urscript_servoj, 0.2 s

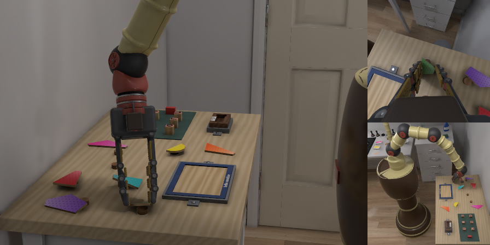R joints 9 39 47 64 32 48 -144, 593 16 28, -15 42 -90, 94 34 -1, 39. Torso joints 404. Base. Camera 330 1019 533, 16 -93 -32, -99 -16 -1
servoj([0.1654, 0.6862, 0.8267, 1.1134, 0.5516, 0.8311, -2.5199])
rq_move(180)
set_torso([0.404])
set_base([0.000, 0.000, 0.0000])

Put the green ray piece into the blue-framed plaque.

servoj([0.1717, 0.6738, 0.8236, 1.1200, 0.5447, 0.8402, -2.5175])
rq_move(186)
